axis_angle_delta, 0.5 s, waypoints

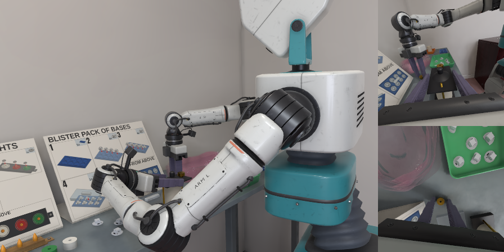R 576 -153 25, 0 0 -100, -85 52 0, 37. L 479 13 107, -16 -95 -26, -99 17 0, 72. Base. Camera -132 840 439, 54 -83 -15, -84 -54 -4

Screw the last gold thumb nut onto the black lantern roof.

right position: 0.1 0.0 -0.4; rotation: 0.35 -0.70 -0.62 0.1; gripper: 1.0
left position: 0.0 0.0 0.0; rotation: -1.00 -0.07 -0.01 0.4; gripper: 6.2
base: 0.0 0.0 0.0
